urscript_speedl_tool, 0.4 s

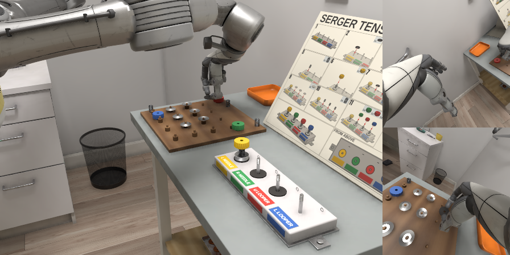R 39 352 984, -12 99 -4, -34 0 94, 11, tips 17 32 123, 18 69 124, 7 48 70, -11 45 62. L -97 135 1252, 0 100 0, -97 0 -24, 104, tips 9 10 133, 25 -112 135, 6 -113 135, -11 -113 131. Base. Camera 1222, -2 41 91, 100 4 0

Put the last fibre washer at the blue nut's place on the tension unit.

speedl(in_tool([0.029, -0.240, -0.033, 0.01, -0.06, 0.10]), a=5) # right
rq_move(255) # right
set_thumb([0.000, 0.000, 0.000]) # right
set_index([0.000, 0.000, 0.000]) # right
set_middle([0.000, 0.000, 0.000]) # right
set_ring([0.000, 0.000, 0.000]) # right
speedl(in_tool([0.002, 0.000, 0.000, 0.00, 0.00, 0.00]), a=5) # left
rq_move(0) # left
set_thumb([0.000, 0.000, 0.000]) # left
set_index([0.000, 0.000, 0.000]) # left
set_middle([0.000, 0.000, 0.000]) # left
set_ring([0.000, 0.000, 0.000]) # left
set_base([0.000, 0.000, 0.000])
